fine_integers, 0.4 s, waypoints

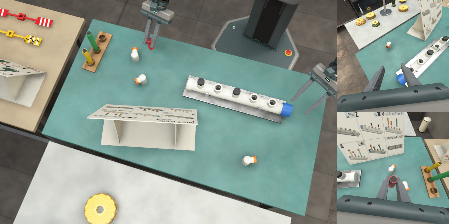R 645 -357 189, 58 0 -82, 1 -100 1, 23. L 604 315 212, 58 -20 -79, -33 -94 0, 59. Base. Camera 1235 141 1476, -26 -20 -94, -51 86 -4
64497,-35697,18909,29884,166,9501,2302,60388,31467,21156,28301,-4840,9808,5912,0,0,0

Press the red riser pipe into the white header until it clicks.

63390,-19269,19262,30553,4175,9569,0,60355,31494,21144,28297,-4847,9818,5912,4,7,1
